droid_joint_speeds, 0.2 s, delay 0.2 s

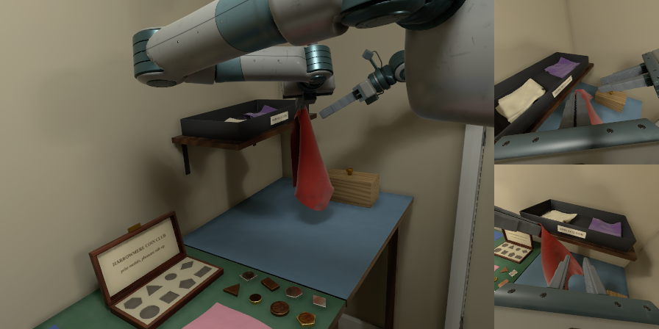R joints 39 53 -52 128 35 -48 33, 626 -153 389, 69 52 -51, 60 -80 0, 32. L joints 80 26 -101 132 10 -79 90, 599 -34 433, 78 -41 -47, -46 -89 0, 2. Torso joints 935. Base. Camera -258 605 589, 85 -44 -30, -48 -87 -8

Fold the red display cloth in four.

[-0.60, 0.17, 0.21, 0.02, -0.51, 0.54, 0.14, 0.75, 0.07, -0.03, 0.08, 0.04, 0.26, -0.16, 0.02, 1.00, 0.000, 0.000, 0.000, 0.00]
